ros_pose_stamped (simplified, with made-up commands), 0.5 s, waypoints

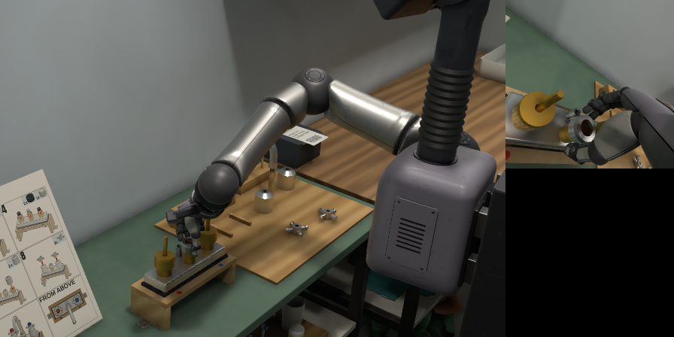R 467 56 129, 0 0 -100, 80 -60 0, 44, tips 12 11 105, 20 68 106, 5 68 106, -8 34 55. Base. Camera -210 1127 928, 41 -79 -45, -87 -49 7
pose: {position: {x: 0.4674, y: 0.0561, z: 0.1286}, orientation: {x: 0.894, y: 0.448, z: -0.001, w: 0.001}}
gripper: {position: 0.0444}
thumb: {thumb_x: 0.0122, thumb_y: 0.0108, thumb_z: 0.1045}
index: {index_x: 0.0196, index_y: 0.0677, index_z: 0.1055}
middle: {middle_x: 0.0053, middle_y: 0.0679, middle_z: 0.1056}
ring: {ring_x: -0.0082, ring_y: 0.0338, ring_z: 0.0551}
base: {forward: 0.0000, left: 0.0000, turn_left: 0.000}

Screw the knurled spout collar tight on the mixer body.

pose: {position: {x: 0.4657, y: 0.0552, z: 0.1286}, orientation: {x: 0.460, y: 0.888, z: -0.005, w: -0.001}}
thumb: {thumb_x: 0.0122, thumb_y: 0.0109, thumb_z: 0.1045}
index: {index_x: 0.0196, index_y: 0.0676, index_z: 0.1055}
middle: {middle_x: 0.0053, middle_y: 0.0680, middle_z: 0.1056}
ring: {ring_x: -0.0082, ring_y: 0.0338, ring_z: 0.0552}
base: {forward: 0.0001, left: 0.0000, turn_left: 0.000}
